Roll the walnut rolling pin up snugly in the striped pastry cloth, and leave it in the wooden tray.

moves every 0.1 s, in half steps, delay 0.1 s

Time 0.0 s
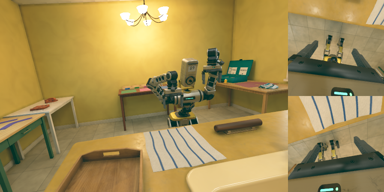C513 R541582486500600500400500492110e510546548 L619550512500600500400500492110e652530567

hold
R500496500 L500496500
R500486500e500486500 L500486500e500486500
R500474500e500472500 L500474500e501472502
R500462500e500462500 L500462500e500462500
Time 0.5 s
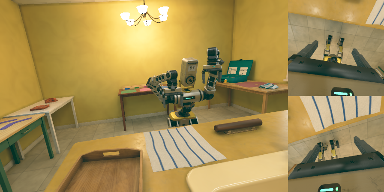C513 R541579486500600500400500492110e510545548 L619548512500600500400500492110e652529566

R500454500e502458499 L500454500e494460499
R500450500e504456499 L500450500e484456505
R500452500e503458501 L500452500e482456509
R500456500e500458500 L500456500e492456505
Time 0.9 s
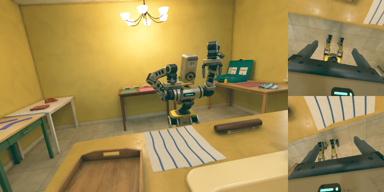C513 R541569486500600500400500492110e511536548 L619537512500600500400500492110e650520567

R500460500e500458500 L500460500e503458501
R500460500e500460500 L500460500e504460499
R500460500e500460500 L500460500e500460500
R500460500e500460500 L500460500e500460500
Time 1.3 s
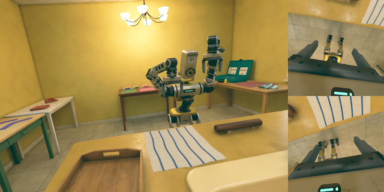C513 R541560486500600500400500492110e511527548 L619528512500600500400500492110e649511567

R500462500e498460501 L500460500e503460498
R500460500e498460501 L500460500e503460498
R500460500e500460500 L500460500e498458501
R500460500e500460500 L500460500e502460499
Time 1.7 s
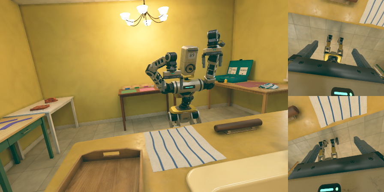C513 R541551486500600500400500492110e511518548 L619519512500600500400500492110e650502567

R500462500e498460501 L500462500e511462495
R500470500e496462501 L502470499e518462495
R500482500e496472501 L500482500e513470498
Le506486501
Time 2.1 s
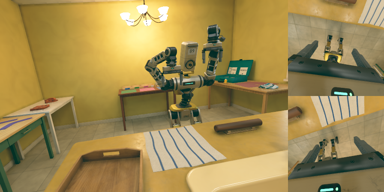C513 R541543486500600500400500492110e510509548 L619512512500600500400500492110e651493567

L499498498
hold
hold
hold
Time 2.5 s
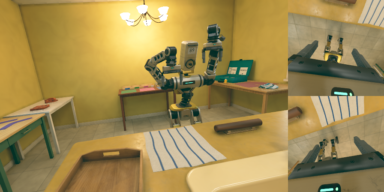C513 R541543486500600500400500492110e510508548 L619512512500600500400500492110e652491566

B500500499
B500500494
B500500485
B500500476
B500500467
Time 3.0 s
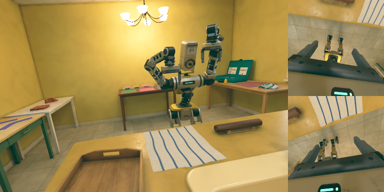C513 R538543488500600500400500495110e509508550 L616512512500600500400500495110e651492565

R498500501 B500500458
L498500501 B500500450
R497498502 B500500444
B500500438
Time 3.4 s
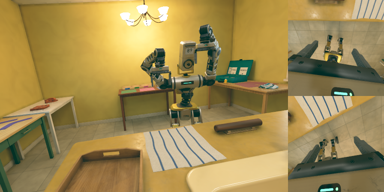C513 R521543497500600500400500508110e502508561 L603512510500600500400500508110e645492559

B500500432
R500500500 B500500427
B500500424
B500500421
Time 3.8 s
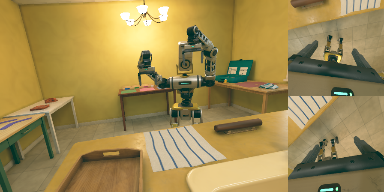C513 R499543516500600500404500529110e494508582 L581512511500600500404500529110e633491550

L498498501 B500500420
B500500419
L500500500 B500500420
B500500422
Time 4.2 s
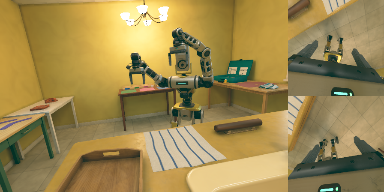C513 R478543543500600500414500552110e490508608 L557511518500600500414500552110e617492543

R500500500 B500500426
B500500430
B500500434
B500500439
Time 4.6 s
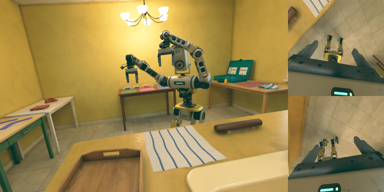C513 R466543571500600500428500569110e492508632 L537511529500600500428500569110e601492540

B500500446
B500500454
B500500463
R501500497 B500500471
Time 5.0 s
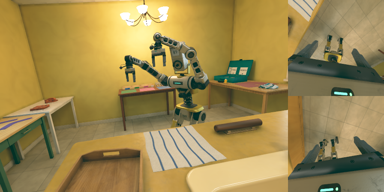C513 R461543592500600500440500580110e497508650 L525511540500600500440500580110e589492541

L502500499 B500500480
R501500497 B500500489
L501500497
L501500497
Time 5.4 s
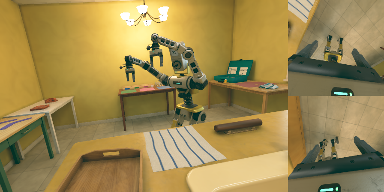C513 R460543599500600500444500583110e500508656 L522511544500600500444500583110e585491541

hold
R500500500
hold
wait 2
B505500501
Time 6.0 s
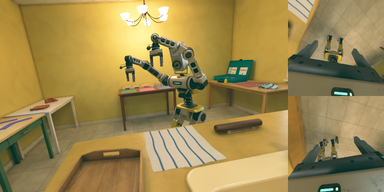C513 R461543598500600500444500583110e500508656 L522511543500600500444500583110e585491541

B514500503
B524500506
B535500509
B544501511
